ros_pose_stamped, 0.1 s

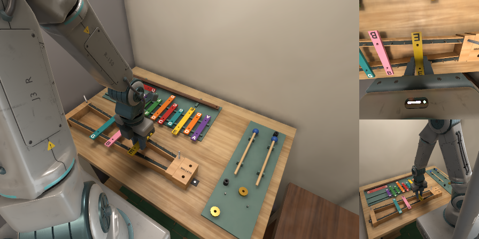R 334 107 890, -1 -1 -100, 0 -100 1, 20. Camera 67 -213 1436, 58 36 -73, 53 -85 1
pose: {position: {x: 0.3339, y: 0.1070, z: 0.8896}, orientation: {x: 1.000, y: 0.002, z: -0.003, w: 0.004}}
gripper: {position: 0.0200}

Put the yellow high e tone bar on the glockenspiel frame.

pose: {position: {x: 0.3343, y: 0.1064, z: 0.8885}, orientation: {x: 1.000, y: 0.002, z: -0.004, w: 0.001}}
gripper: {position: 0.0131}
